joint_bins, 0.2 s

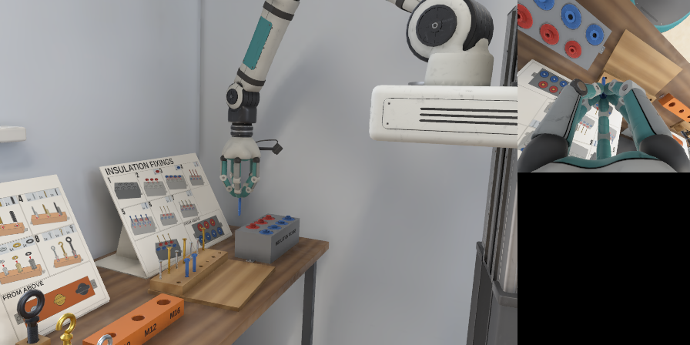R joints 23 47 104 1 29 -89, 535 -203 199, 0 1 -100, 42 91 1, 9, tips 0 -13 146, 11 -4 145, 7 10 146, -8 10 146, -13 -4 146. Torso joints 864. Base. Camera 99 858 432, 34 -93 -15, -94 -35 3

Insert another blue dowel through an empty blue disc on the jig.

146 129 125 126 129 109 0 128 128 128 128 128 128 128 128 128 128 128 128 128 128 128 128 128 128 128
